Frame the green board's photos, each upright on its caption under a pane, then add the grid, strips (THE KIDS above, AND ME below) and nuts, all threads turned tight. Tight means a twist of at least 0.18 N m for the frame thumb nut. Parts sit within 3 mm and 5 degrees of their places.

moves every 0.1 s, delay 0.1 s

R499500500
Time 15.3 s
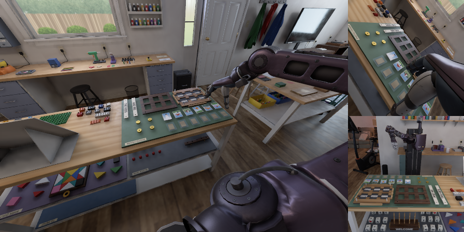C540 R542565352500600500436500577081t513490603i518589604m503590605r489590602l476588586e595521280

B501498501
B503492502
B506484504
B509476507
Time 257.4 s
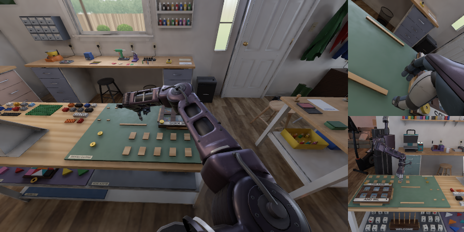C540 R452614384500600500520499598040t513513605i520566605m505566606r492534555l482533550e503551334

B517480581
B517480581
B517479581
B517480579
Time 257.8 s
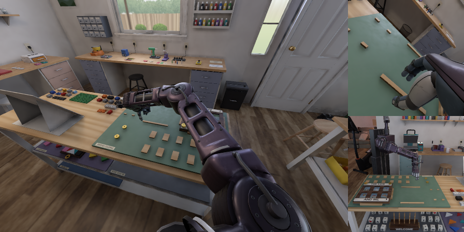C540 R452614384500600500520499598040t513513605i520566605m505566606r492534555l482533550e503551334

B516482574
B514483568
B512485560
B510487551
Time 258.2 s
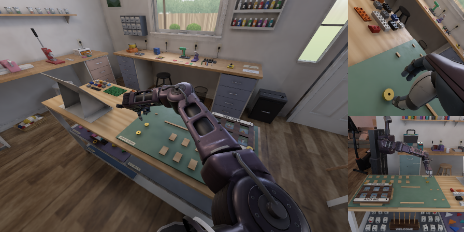C540 R452614384501600500520499598040t513513605i520566605m505566606r492534555l482533550e505550333

B508489542
B506492532
B504495520
hold
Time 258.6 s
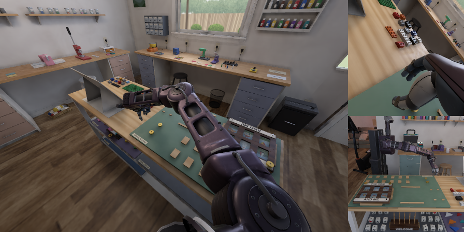C540 R452614384500600500520499598040t513513605i520566605m505566606r492534555l482533550e506550333

hold
hold
R510499498500497500500 B500500501
R522501498500494500500
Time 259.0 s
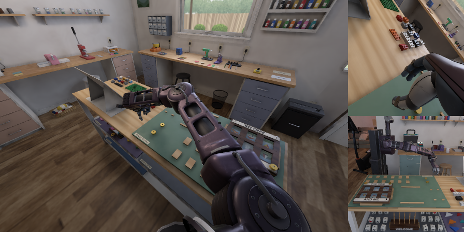C540 R452614384500600501520499598040t513513605i520566605m505566606r492534555l482533550e508550333

R539504498500490500500
R549507497500487500500
R554513495500486500500
R548518495499487501500
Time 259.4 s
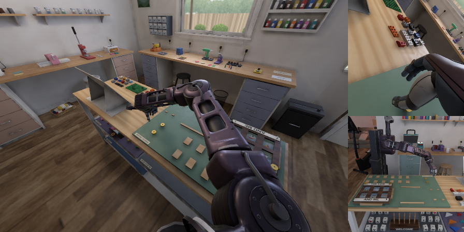C540 R467616384500600501505499600040t513513605i520566605m505566606r492534555l482533550e529549336

R533521496499491500500e535506497
R517520498500495500500e513506499
R506513499
R501505499
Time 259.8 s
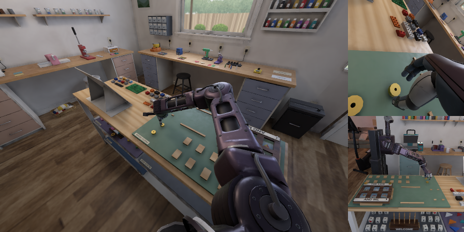C540 R479625383500600500494500600040t513513605i520566605m505566606r492534555l482533550e538552335

R500500499500500500500
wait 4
R500499499
hold
hold
R500505502
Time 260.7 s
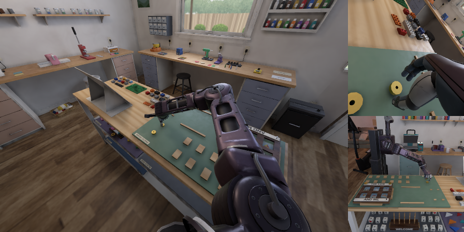C540 R479625383500600500494500600040t513513605i520566605m505566606r492534555l482533550e538552335

R501511504
R501516503
R500517501
R500512499500500500500
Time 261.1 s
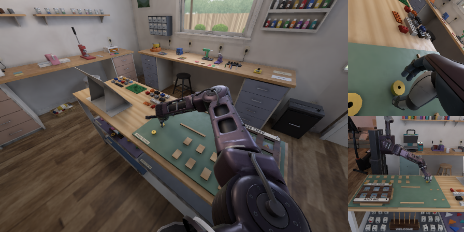C540 R480631384500600500494500600040t513513605i520566605m505566606r492534555l482533550e536555335

hold
hold
hold
Rt500505500i500495500m500494500
hold
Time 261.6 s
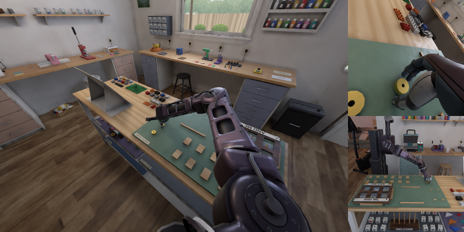C540 R480632384500600500494500600039t513513605i520565605m505565606r492534555l482533550e536556335

Rt500505500i500495500m500494500
Rt500504500i500495500m500494500
Rt500504500i500495500m500494500
Rt500504500i500495500m500494500
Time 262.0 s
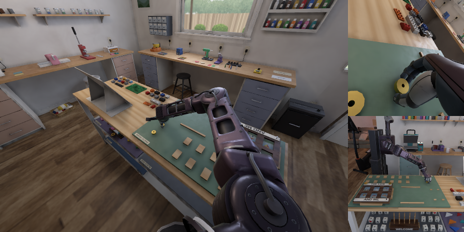C540 R480632384500600500494500600025t513519605i520558605m505556606r492534555l482533550e536556335

Rt500504500i500495500m500494499
Rt499500500i500495500m500499499
Rt500503499i500499500m500498499
Rt500509498i499498499m500496498r500500499l501500499
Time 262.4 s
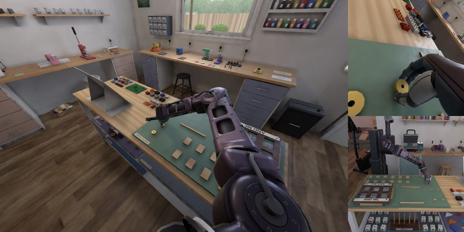C540 R480632384500600500494500600023t512519605i520554606m505554605r492534555l482533550e536556335

Rt501514497i499497499m500494498r500500497l501500498
Rt501514497i499495499m500493498
R499493499l501500498
R499483499i499494498m500492497r500500498l501500498
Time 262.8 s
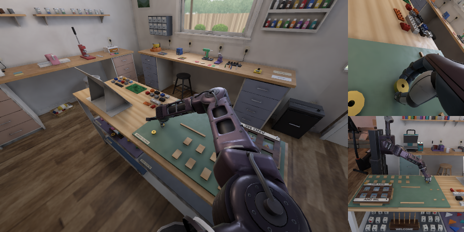C540 R480632384500600500494500600021t513521605i520555606m505554606r492534553l483533548e536556335

R501474499r500500498
R504471498r500500498l500500498
R515472496500501500500
R531474493500502500500t501513497r500500498l500500498e534485492
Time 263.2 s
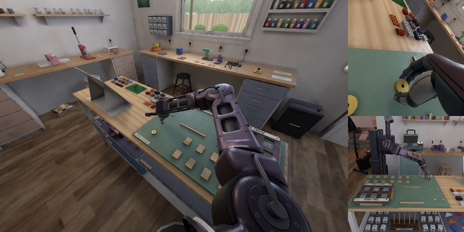C540 R482622384500600500494500600021t513521605i520555605m506554606r492534551l483533546e541551335

R546481490500503500500
R553489488500503500500
R556497488500503500500r500501498l500501499
R557499488500503500500
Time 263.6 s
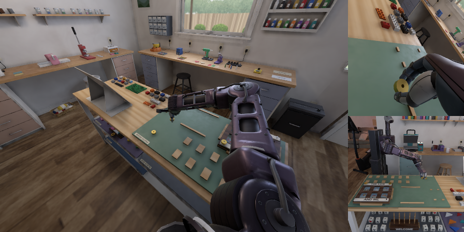C540 R501616381500600500498500600021t513521605i520555605m506554606r492534549l482533544e560549329

R557500488499503499500
R556499488500503499500
R556500488500503500500
R556500488500504500500
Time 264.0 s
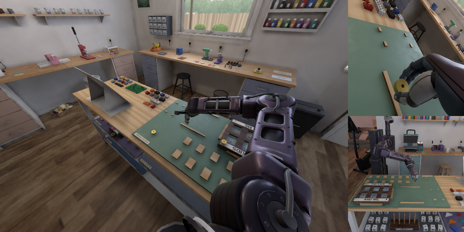C540 R524616376500600500502500600021t513521605i520555605m506554606r492534548l482534544e579554317

R556499489
R557499489500503499500
R556499489500503500500e527516460
R557500488500504500500e524515459
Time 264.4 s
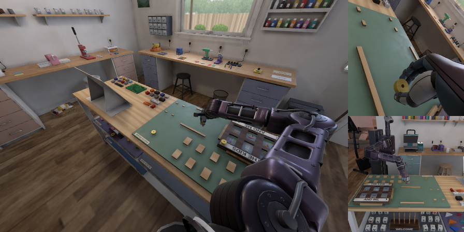C540 R547616373500600500507500600021t513521605i520555605m506554606r492534548l482534544e592559301

R556500488500504500500e520514460
R555500489500503499500e516508464
R555500489500503499500e513507466
R556499489500503500500e511504468
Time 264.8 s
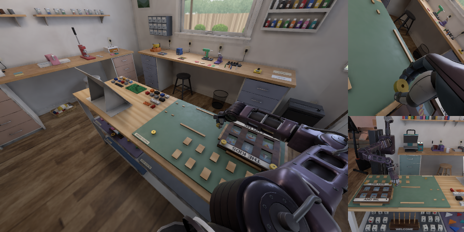C540 R569617369500600500511500599021t513521605i520555605m506554606r492534548l482534544e599564286

R556499489500504500500e508504473
R556499489500504500500e506502477
R556500489500504499500e505500479
R556500489500503499500e504499482
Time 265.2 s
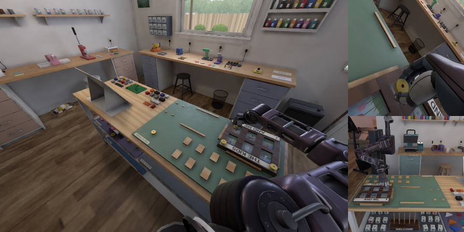C540 R592617365499600500516500599021t513521605i520555605m506554606r492534548l482534544e602564276

R556500489500503499500e502501487
R556499489500503500500
R555499489500504500500
R555499489500504499500
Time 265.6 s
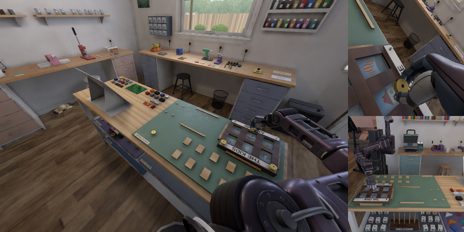C540 R615617360499600500520500598021t513521605i520555605m506554606r492534548l482534544e603565271

R555499489500503499500
R556499489500503499500
R549499491500503499500
R538500493
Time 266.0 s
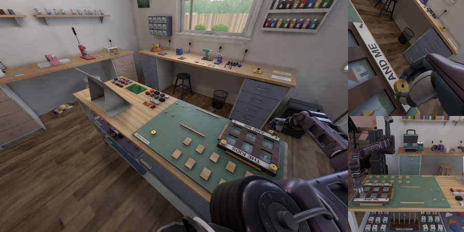C540 R636617357499600500525500597021t513521605i520555605m506554606r492534548l482534544e602566274

R523500495500501499500
R510499498
hold
hold
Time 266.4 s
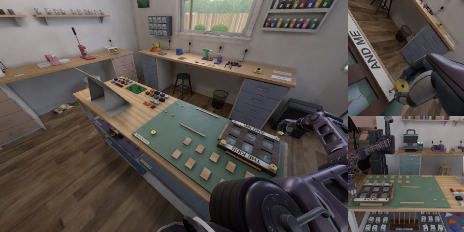C540 R643617355500600500526500597021t513521605i520555605m506554606r492534548l482534544e601567278

hold
hold
hold
R497499500
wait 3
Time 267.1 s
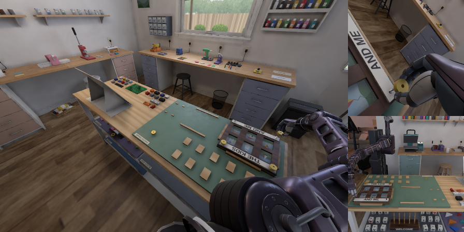C540 R643617356500600500526500597021t513521605i520555605m506554606r492534548l482534544e601567277

R498504500t502513497i500495499m499493498r499501499l500501499
R498509500
R498511500
R498508500
R498506500
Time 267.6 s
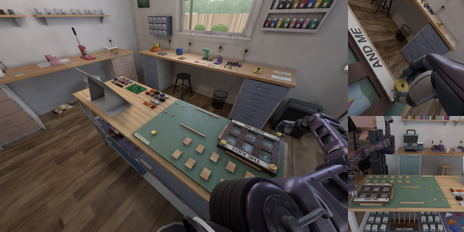C540 R643621356500600500526500597021t514521605i521555605m505554606r491535547l482535543e601569278

R498505500
R498504500
R498503500
R498502500
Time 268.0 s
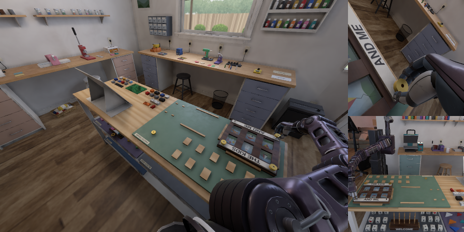C540 R643623356500600500526500597021t514521605i521555605m505553606r491535547l482535543e600570279

hold
Rt499513496r500501500
hold
hold
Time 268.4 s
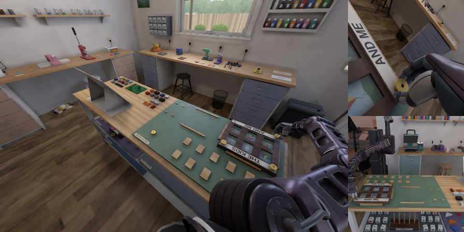C540 R643624356500600500526500597021t514521604i521555605m505554606r491536547l482535543e600570279

R498500500
R499502499500501500500t500511498m500494498
R499502499500504500500t500509498i499496499m500495498
R498501500500510500500
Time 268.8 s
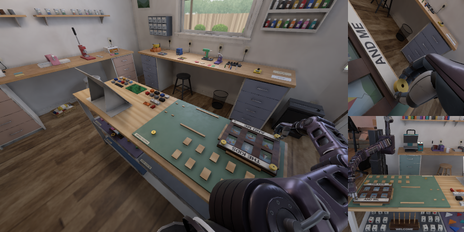C540 R643624356500600500526500596021t513521604i521555605m505554606r491536547l482535543e600570279

R498501499499522500500t500510498e503493493
R499501499499535500500t501511498e503492495
R499501499500544500500t502512497i499495499m499494498
R499501499500549500500t502513497m499493498
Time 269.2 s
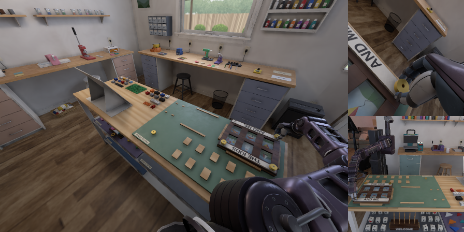C540 R643624356500600500557501582021t512521604i520555605m505554606r491536547l482535543e602566277

R499501499500551500500
R499501499500552499500i499494498
R499501499499553499500
R498501499499553500500e480492549
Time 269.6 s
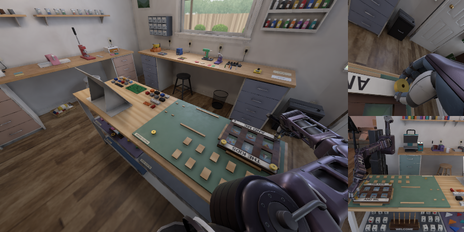C540 R643624356500600501596500528020t513521604i520554605m504554606r491536547l482535543e599564287

R498500499499540500500
R499499499500521499500
hold
R499500498
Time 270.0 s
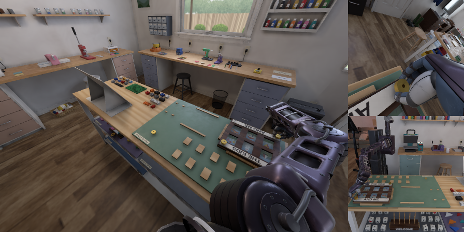C540 R643624355500600501599500483020t512521604i520554605m504554606r491536547l482535543e594562297

hold
Rt501509498i499497499m500495498
R501499499499498500500t500503500i500499500m500499500
R504499501499497500500t500499500i500501500m500501500
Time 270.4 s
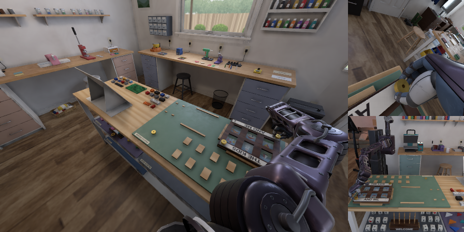C540 R643624356500600500599500484021t512520605i520554605m504554606r491536547l482535543e594562297

R505501509499496501500t500497500i500504500m500504500
R505502517500495501500i500504500e480494532
R495499517500495500500
R483496507501495499500t500501500m500503500r500500501l500500501
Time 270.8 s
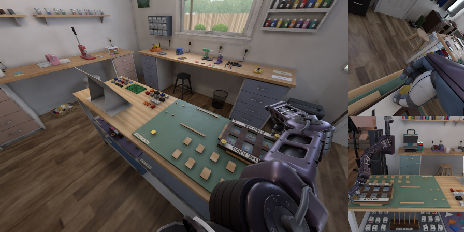C540 R644625361499600499599501490028t512517605i520558605m504557606r491536547l482535543e589560305

R480498481500495500500t500502500r500499504l500500502
R490496459501495499500i500501501r500499503l500499502e532492443
R505496461501495499500i500501500m500496498l501498503e522487458
R515496480500495500500m500494498r500500502
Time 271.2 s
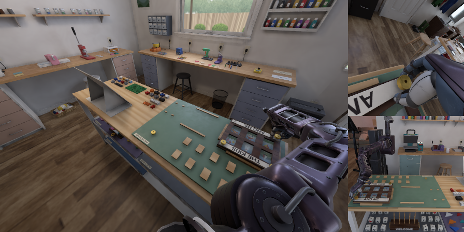C540 R640624351500600500600500497030t512519605i521561606m505561606r491535550l482534545e598558288

R513499516500495501500m500499499l501499502
R505502540499495501500
R490500537500495500500r500500502l500500501
R481498517501495499500t507505500m501500500l500500501
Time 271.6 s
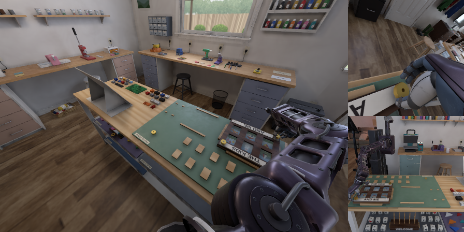C540 R643624360499600499600501504030t510516605i520559605m505560605r491535552l482533547e593559299

R484499481500495499500l500500501
R495497458500495499500t501501499r500500502l500500501
R510497462500496500500t500501500l500500501
R517498483500496500500m499494499l500500501
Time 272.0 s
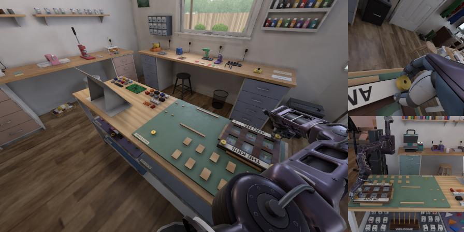C540 R641624351500600500599500511029t513519604i521562605m506561605r492535554l482533548e599557285

R511500517500495500500i499497500r500499501l501500501
R499501541500495500500l501500501
R486500536500495500500
R478499514500495500500m500501500
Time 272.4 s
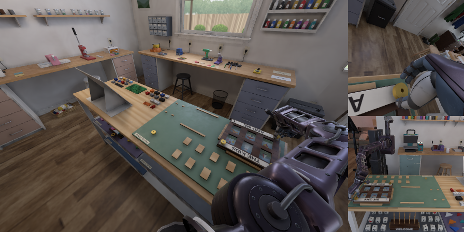C540 R643624361500600500598500518030t510517605i520559605m506559605r492534555l482532550e595558296

R487500479500495500500
R501497458501495500500e520500452
R515498463500496500500m499497500
R519499486500496500500m499494499
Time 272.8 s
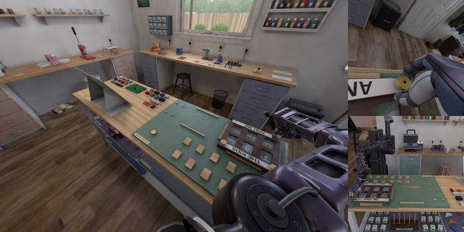C540 R642624351500600500597500524029t513519605i521562606m506561605r492534555l482532550e601558282

R509500519500495500500m500498500
R494501541500495500500
R481500533500495500500
R476499512500495499500
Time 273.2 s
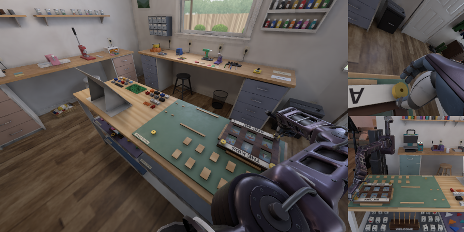C540 R642624361499600500595501531030t510516605i520559605m506559605r492534555l482532550e597559292

R489499479500495499500
R506498459500495500500
R520498465500495500500m499498499
R521499487500496501500m498494498
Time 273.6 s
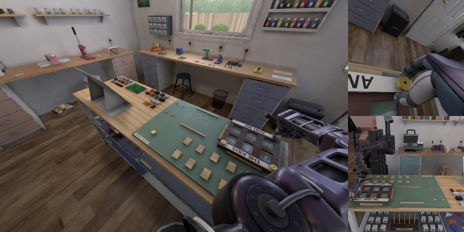C540 R643624351500600500593500538029t513519605i521562606m506560606r492534555l482532550e602557280

R506499520500495500500
R489500540500495500500
R477500531500495499500m500501500
R475499509501495500500
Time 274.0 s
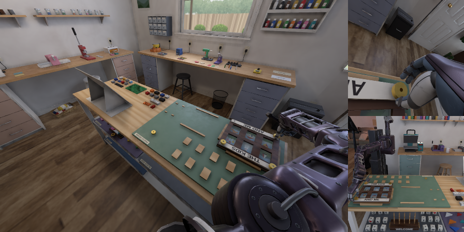C540 R640624361500600500589500545029t511518605i520559605m505559605r492534555l482532550e599558288

R492500477500496500500
R511498460500495500500e512500461
R523499469500495500500m500497500
R522500491500495500500m500494500
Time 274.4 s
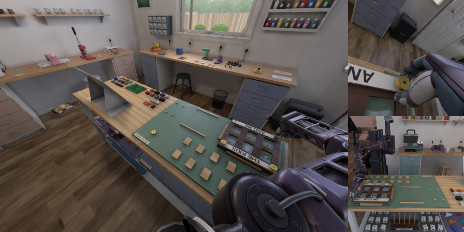C540 R643624351500600500587500550029t513519605i521562606m505561605r492534555l482532550e602558277

R504500521500495500500m500498500
R484500538499495500500
R473499527500495500500
R473499507501495500500
